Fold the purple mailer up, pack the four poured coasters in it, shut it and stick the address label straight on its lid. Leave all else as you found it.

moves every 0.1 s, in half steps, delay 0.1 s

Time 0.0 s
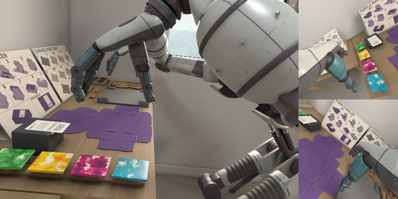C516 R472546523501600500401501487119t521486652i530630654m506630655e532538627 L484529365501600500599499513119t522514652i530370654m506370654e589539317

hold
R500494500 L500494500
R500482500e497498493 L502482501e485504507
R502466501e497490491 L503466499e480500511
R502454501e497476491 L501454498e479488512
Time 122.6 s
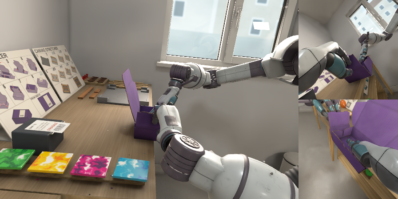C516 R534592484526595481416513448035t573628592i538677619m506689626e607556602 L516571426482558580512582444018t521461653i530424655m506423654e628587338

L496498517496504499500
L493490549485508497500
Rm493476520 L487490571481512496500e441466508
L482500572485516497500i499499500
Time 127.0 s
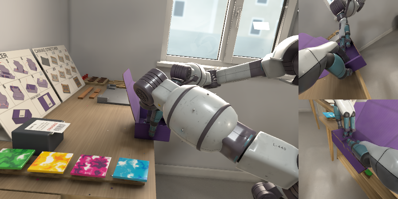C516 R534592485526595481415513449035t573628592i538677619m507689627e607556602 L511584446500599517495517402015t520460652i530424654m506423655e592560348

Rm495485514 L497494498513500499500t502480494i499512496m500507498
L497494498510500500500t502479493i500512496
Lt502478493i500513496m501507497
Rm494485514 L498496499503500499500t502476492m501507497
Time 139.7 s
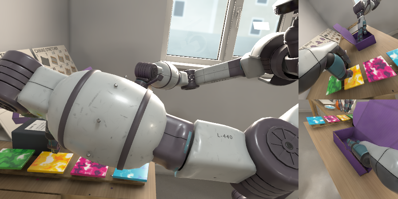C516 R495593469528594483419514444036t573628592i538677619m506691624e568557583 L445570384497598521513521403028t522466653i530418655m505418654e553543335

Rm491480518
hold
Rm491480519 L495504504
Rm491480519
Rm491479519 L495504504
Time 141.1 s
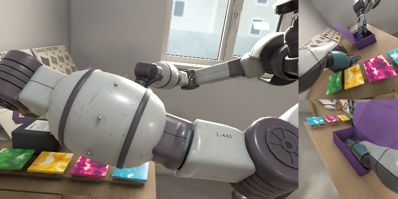C516 R494592468528594483419514444036t573628592i538677619m506690625e568557583 L445570384497598520513521403051t585421630i535349642m505351654e553543335

Lt483462469i501488490m501480485
Lt487484488i501490490m500489489
Rm492477521 Lt493495497m500492491
L495508511500504500500
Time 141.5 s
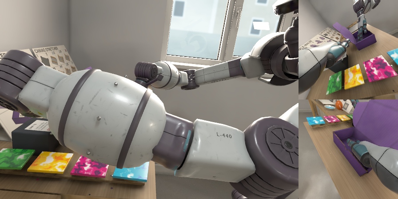C516 R494592469528594482419514444036t573628592i538677619m506690625e568557583 L444570384497598520513521403033t574372591i537324621m506313628e553543335

L489522536500512500500t498500501
Rm492477520 L489532555500516500500
L503534556500512500500t500500501
Rm492476520 L527528538
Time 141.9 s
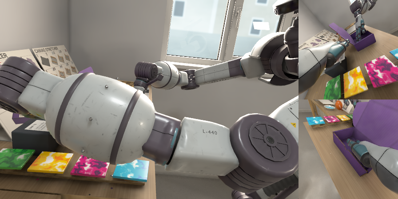C516 R494592469528594482419514444035t573628592i538677619m507690625e568557583 L444575394499598521504521402035t572372592i537323619m506311625e549545342

L560516515500498500500e549532446
Rm491477520 L579506501500488500500t501500500
L589502498501476498500
Rm491478519 L586502506503470499500t499500500
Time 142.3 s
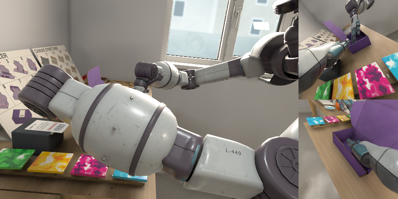C516 R494592469528594482418513444035t573628592i538677619m506688627e568557584 L457577396497598519510520402035t574373592i536323619m506311625e558551332

Rm491478519 L574502512503468499500t496499500i503500500
Rm491479518 L561498518503466499500e576504436
L549498524503466499500t498499500i505499499
Rm492481517 L542496534502472501500t497498500
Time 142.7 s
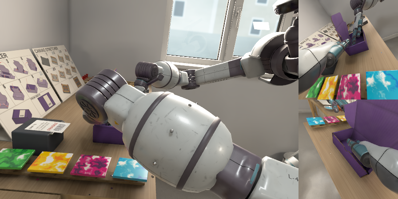C516 R494592469527594482418513444034t573628592i538677619m506688628e568557584 L473577399492598518539520410035t573373592i534324621m506311625e580554313

L540490544502482501500t498499500i506498498
Rm492482516 L537486555502490501500t499500500
L533486562502496501500t501500500
Rm492483514 L520490567500498500500
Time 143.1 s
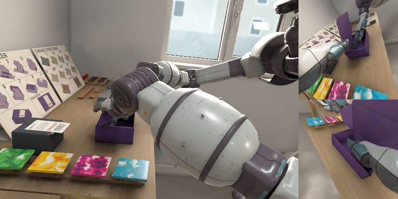C516 R495592469526595482418512445033t573628592i538677619m506684632e569557584 L479574407490598518550521416033t571372592i531325622m506311625e584554310

Rm492485513 L503500570497490501500i513498497
Rm492486512 L479506558497484501500i510498496
L463510540499488502500t499500500i506499497
Rm492486511 L458510519i503500499e472502522
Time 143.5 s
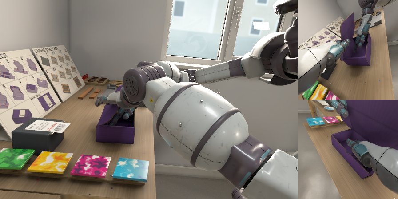C516 R495592469526595482418512444033t573628592i538677619m506684632e569557585 L479573419488598517559521422036t573372592i543321617m506311625e579556314

Rm492487511 L474510506499500502500i502500500
Rm493488509 Li501502503
Rm493490508 Li500500501
Rm493492507 L507502497i496501502
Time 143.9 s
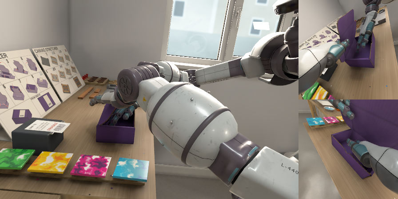C516 R495592469526595482418512444033t573628592i538677619m506684631e569557585 L475574421488598517559521422035t572372592i545322617m506311625e576556317

Rm493492507 L538500490498500499500i495501502
Rm492493507 L566494485497500498500i497501502
Rm492493506 L578486488496500495500i497501501
Rm492494506 L576478499496498488500i498502501
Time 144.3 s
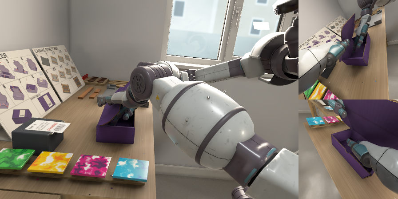C516 R495592469527595482418512445033t573628592i538677619m506686629e569557585 L488572419489598515560518422035t572372592i538322619m506311625e583554311

Rm492495505 L567472512500492478500i499502501
Rm492496504 L551474518501492477500
L524488511500496486500
Rm491496504 L503500502i504502503
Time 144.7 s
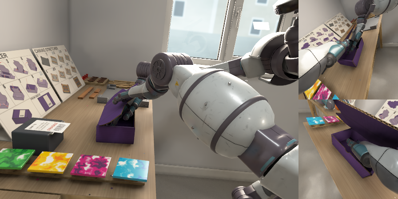C516 R495592469527595482418513445034t573628592i538677619m507687628e569557584 L500566421500599515566511426035t572372592i535322618m506311625e584551309

L496506499i504503503
Rm491496504 Li504503503
Rm491497504 Lt499499500i504503504
L494504498i505502502
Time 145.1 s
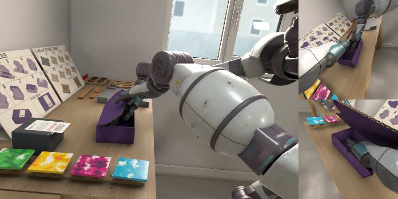C516 R495592469527595482418513445035t573628592i538677619m506688627e569557584 L500566421501599515567510427035t572372592i536322618m506311625e583551309

Rm491496504 L475510480498512506500t499500500i505503504
Rm491495505 L452516457495524514500t501500500
Rm491494506 L435524443497530515500t499500500
Rm491496504 L430530440498530513500i500504505
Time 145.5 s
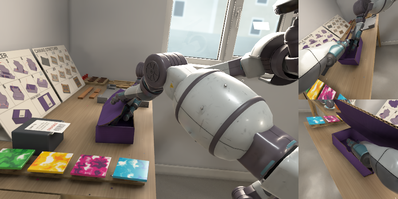C516 R495592469528594482418514444036t573628592i538677619m506690626e569557584 L494568416496599514558513420035t573372592i540322618m506311625e584551309

Rm491494505 L429534444500530510500t499500500
Rm491496503 L430534447501532506500i499503503e476508520
Rm491494505 L431538452503532502500e468510529
Rm491496503 L433542456503530502500i499502502
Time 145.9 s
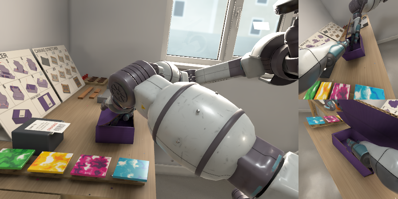C516 R495592469528594482418513444035t573628592i538677619m506690626e569557584 L478574403493598518534519408034t572372592i539324621m506311625e580553312

Rm491494504 L446548470502528501500
Rm491496501 L461548483500526500500
Rm491497500 L479544495498520499500i500501502
Rm492495503 L496538502496512499500
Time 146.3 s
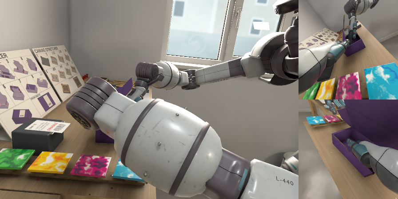C516 R495593469528594483418514444036t573628592i538677619m506691621e569557584 L470582399496597523517523404036t572372592i536320616m506311625e573557320

Rm492498501 L504530505
Rm492494507 L502522504493504500500i504507508
hold
Rm493493509 Li506509510
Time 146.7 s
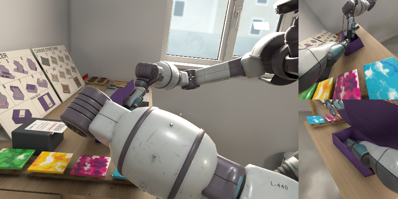C516 R495593469529594483418515444036t573628592i538677619m506692620e568557584 L471584399497597525515525404037t572372592i533318614m506311625e573559321

Rm492492509 L501514503
Rm493492510 L494500498488500499500i507509511
L483484493488498499500i508509510
Rm493492510 L468474490i507510511
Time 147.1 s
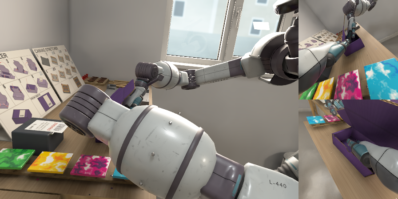C516 R495593469529594483418515444036t573628592i538677619m506692622e568557584 L469582398497597524516524404034t572372592i538323620m506311625e572557321

Rm493491511 L454470490
R498502499 L439476490e454470529
R498478496 L431488491497502501500i497496496
R495468497m494491510e466470482 L449496494i496494493
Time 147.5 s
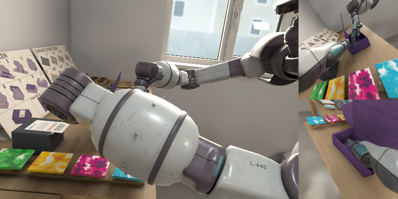C516 R495591469530594483418516444036t573628592i538677619m504690625e568557584 L460577396497598521516521404031t572372592i542330627m506311625e566553325

R499468497506500487500 Li496494494
R501478481505490493500m498495505
R500492461504480498500m503503497
R497514462504478501500m506507493
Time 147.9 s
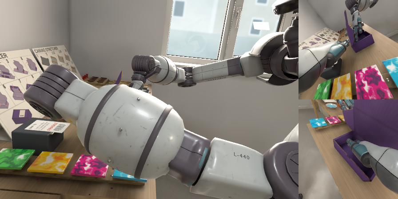C516 R495586466535593488422522441031t573628592i538677619m499682634e563553580 L455576396497598521515521403035t572372592i538323619m506311625e561551329

R497534476502480501500m506507492
R499546497500488500500
R503552509
R505546511502498497500
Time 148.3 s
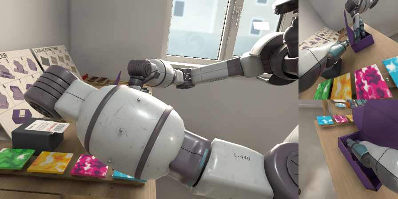C516 R494592463533594491429519432038t573628592i538677619m510694620e561556576 L455576396497598520515521403035t572372592i538323620m506311625e561551329

R504534505505498493500m496497504
hold
Rm494494508 L494506498
Rm493492510
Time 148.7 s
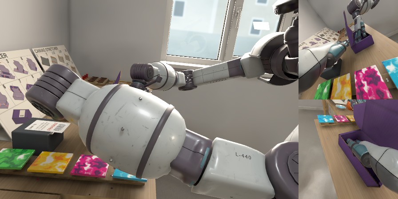C516 R495594463531595490429516431039t573628592i538677619m511697615e563558578 L455576395497598521515521403035t572372592i538323620m506311625e561551329

Rm492491512
R497518505511494488500m492490513
R486522517511482491500m491489514
R476524527512470494500m491488515
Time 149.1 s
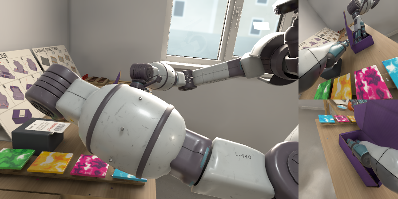C516 R494594464530595491431515429039t573628592i538677619m509697616e563557577 L455576396497598520515521403035t572372592i538323620m506311625e561551329

R472526530512466494500m491487516
R469526527513466495500m491486517
R467528526515466496500m492485518e466480469
R466528525516466494500m492484519
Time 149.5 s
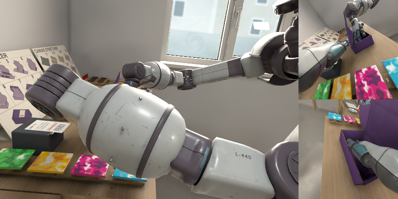C516 R488595470524597499450511414038t573628592i538677619m507696618e561556576 L455576396497598520515521403035t572372592i538323620m506311625e561551329

R464528524517466492500m492483519
R464528521519466494500m492482520
R463530518521466495500m492482519
R470530516521472495500m493481519
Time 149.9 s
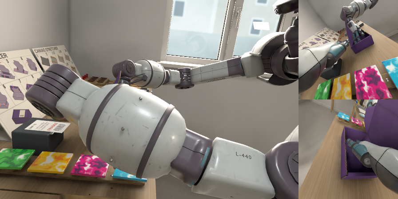C516 R479596475517598505477509403038t573628592i538677619m506694620e556554570 L455576396497598520515521403035t572372592i538323620m506311625e561551329

R483528510522486493500
Rm494480520
Rm495477522
Rm495476523
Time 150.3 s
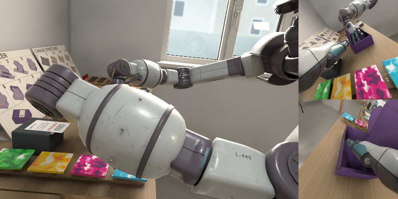C516 R477596475515599507484509402038t573628592i538677619m505694620e554553568 L455576395497598520515521403035t572372592i538323620m506311625e561551329

R493528507521498490500
R479528510521486490500m496476522
R468528512523478491500m496475523 L504504501
R463528511523476491500 L524506500
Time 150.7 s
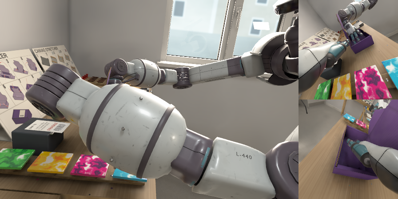C516 R473596476514599507493508401036t573628592i538677619m505692622e551552564 L456576396497598520515521403035t572372592i538323620m506311625e561551328

R468530512525480493500 L542506502500498500500
R483528508525488493500m496476523 L549504507
Rm496475523 L553506512501494498500
Rm497475523 L557508520501482498500i501499499
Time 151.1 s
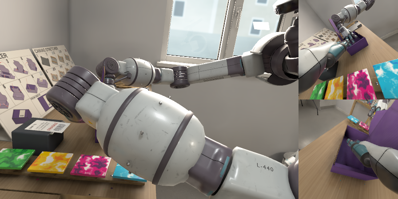C516 R469596476513599508504508400036t573628592i538677619m504692623e548551559 L465577397496598520517520404035t572372592i535323620m506311625e567553323

Rm498474524 L558510525500474500500i503499498e564506447
R501530506m498473524 L553508529500470500500i504499498e561498450
Rm499473524 L548506533502468501500i506499498
Rm499473524 L544506535502468501500
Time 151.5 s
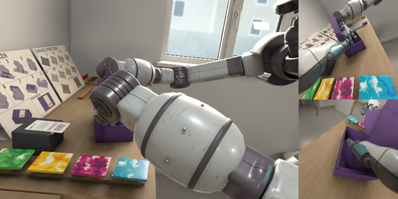C516 R469595476513599508503508400036t573628592i538677619m504691624e548551559 L477578401492598519538520410034t572372592i533323620m506311625e580555313

R501532506m499473524 L547502542500474500500i507499499
L551494550500482500500i506499499
Rm499473524 L546492556500488500500i505499499m503501502
Rm499473523 L528490565501488503500m505500501
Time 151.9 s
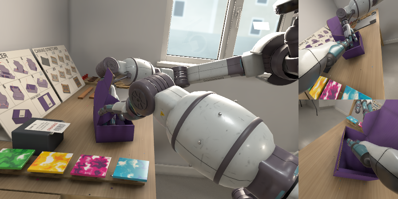C516 R469595476513599507503507400035t573628592i538677619m507689626e548551559 L487577409489598517556520420033t572372592i540323620m498313627e589553307

Rm497475521 L504488568499488502500i501498498m512497499
Rm496477519 L479492563499488502500m514494495
Rm497478517 L459498552497490501500i499497497m517493494
Rm500486511 L446502536i498497496m512485485e449506538
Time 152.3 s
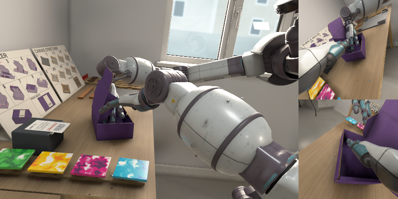C516 R468594477513599505501505400030t573628592i538677619m502679636e548551560 L488574419485597517568522430028t572372592i541324621m495324639e586556309

L448506523i498497496m519482482
L467508516i498497496m520482481
Rm504495505 Li498500499m522481479
Rm504497503 Lm523480478
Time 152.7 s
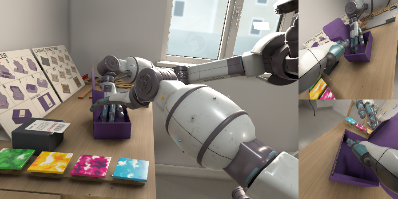C516 R468593478512599505500505400029t573628592i538677619m501676638e549551561 L481574421484597517571523433030t572372592i539320616m496323638e581557314

Rm505499502 L503502517494514498500i498502502m524481478
Rm506500501 L534498514492514497500m525480477
Rm506495506 L564490510491514496500i499500500m525484478
Rm502494507 L580478514492514494500i500501501m526485478
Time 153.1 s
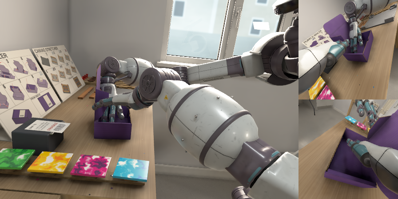C516 R468595478512599506500506400033t573628592i538677619m510685631e549551561 L485575421487598515572520434034t572372592i537322618m499312628e582557313

Rm498493507 L579468523496514492500i500501502m527488480
Rm493491509 L568464532500510486500i500500501m525489480
Rm496491509 L548468533502506482500m520491482
Rm495492508 L523482523501508488500i501500500m517494487
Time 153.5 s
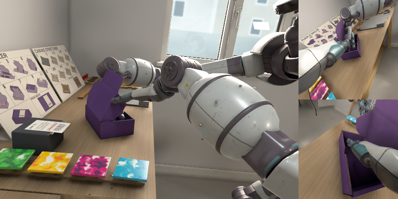C516 R468595478513599507502507400035t573628592i538677619m514689627e549551560 L502568424496599515576512436038t572372592i537323620m511304617e585554309

Lm516496489
Rm493493508 L499500512m515496490
Rm492492509 Lm514500498
R509530494526504494500 L501504506497516505500m513501500
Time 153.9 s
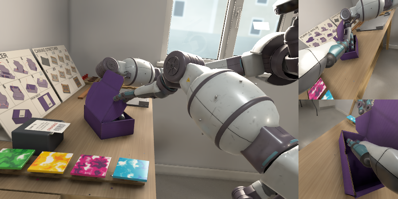C516 R468596478514599508502508400036t573628592i538677619m513691624e548551560 L504567425500599516578510438039t572372592i538323620m510302614e584553309

R523530491526516491500m491490510e494488498 L509510494492516512500m513501500
R534526489525526488500m490489512 L519518484489514519500m512502501
R540524491525530485500m486488513 L523528484492506522500m511502500
R540524491525532485500m488488513 L522536496496498517500m509503502
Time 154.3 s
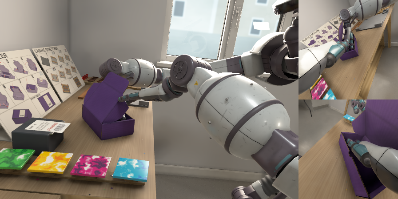C516 R474595477521598506488509401037t573628592i538677619m512693621e551552565 L507570422489599512575516436039t572372592i538323620m518302614e591553305

R536524491523534484500m487488514 L519540511500488510500m505504504e523518494
R527524492523530484500i501500500m487487514 L512532518503484507500m488501503
R517526497521516488500m486486515 Lm484501504
R506526499m485484517 L498508503500498500500m489505508
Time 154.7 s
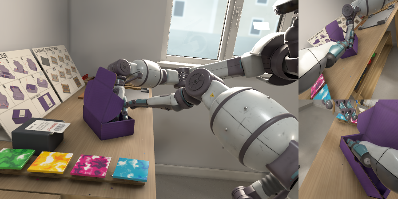C516 R480595475527596504471511405037t573628592i536676620m510694619e555554569 L511575425483598512579521443037t572372592i538323620m516306619e594556305

Ri503502499m485483518 Lm494505507
Ri504502499m485482518
Ri505502498m484481519
Ri505502498m484480520
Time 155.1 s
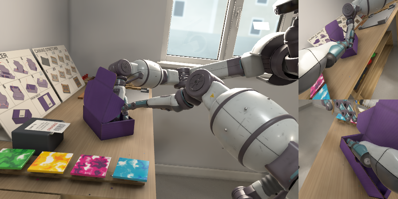C516 R480595475526597503471511405036t573628592i535675622m509694620e555554570 L511575425483598512580521443035t572372592i538323620m506311626e594557305

Ri506502498m483479520 L495504497
Ri506501498m483478521
Ri507502497m482477522 L495502497
Ri507504495m482476522
Ri508505493m482475522
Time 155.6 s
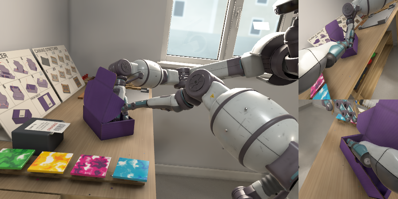C516 R480595474526597503471511405035t573628592i535673625m509693622e555554570 L510575424483598512580521443035t572372592i538323620m506311626e594557305

Ri509506492m482475522 L496504499
Rm482474522 L482508495
Ri510506491m481473523 L465514491
Ri510507490m481472523 L462516506500498500500
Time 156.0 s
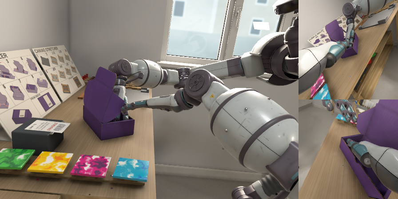C516 R480595474526597503471510405035t573628592i535673625m508692622e555554570 L509576424483598512580521443035t572372592i538323620m506311626e594557305

Ri511507489m481472524 L472514530500494500500
Ri511507488m481471524 L477508555500486500500
Ri512508487m480470524 L473498567500480500500
Ri512507488 L462490562498478499500m501499499
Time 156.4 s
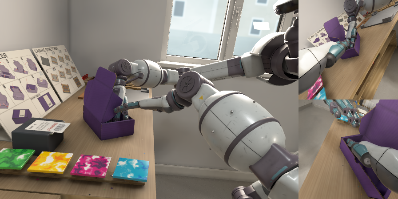C516 R480595474525597503471510405035t573628592i535674623m508692623e555554570 L503578431482598511584521449035t572372592i538323620m505311627e584565316

Ri512505489m480469525 L451484546498478499500e432518567
Ri513507489m480469525 L445486527499480502500
Ri513508488m480468525 L442488511499482502500
Ri513508490 L443496495500488500500m500498497
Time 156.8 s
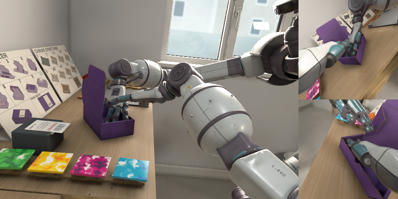C516 R480595474525597503471510405035t573628592i536674619m508692623e555554570 L495575439481598509590521462034t572372592i538323620m507311627e575568326

Ri514512485m480467526 L445504484m499498497
Ri514509491m480466526 L463508484
Rm479465527 Lm498498498
Lm497499499
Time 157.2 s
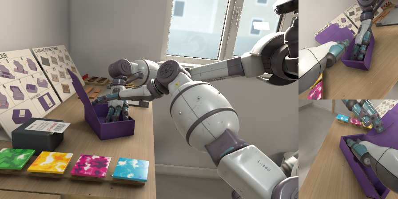C516 R480594474525597503472510405037t573628592i538678616m507691623e555554570 L485574437480598508592521466035t572372592i538323620m509310624e572567328

Rm480465527 L497502501
Ri512504494m481465527 L517498507498498496500m497500500
L545492516497498493500m496500501
Ri512505492m481465526 L561486528498498492500m497501501e489498509
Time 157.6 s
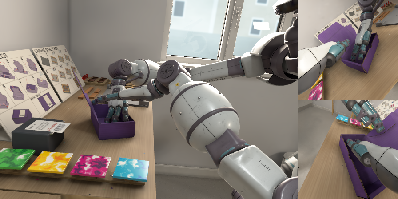C516 R480594474525597502471510405036t573628592i538678617m506691625e555554570 L488574438481598507592520466036t572372592i538323620m507309623e571568329

Ri512504494 L562482538502496489500m498501501e482498519
Rm481464526 L555476543509494484500m500505505
Ri511504495 L550474544514490480500m501499497
Rm481464526 L532482532511492484500m502500499
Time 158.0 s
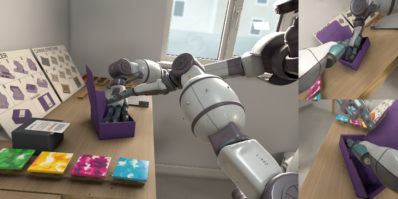C516 R480594474525597502471510405036t573628592i538678618m506690625e555554570 L500569444487599509594515469033t572372592i538323620m504314630e569568332

L510494514m502495494
Ri511501497
L496504499
Ri511505492
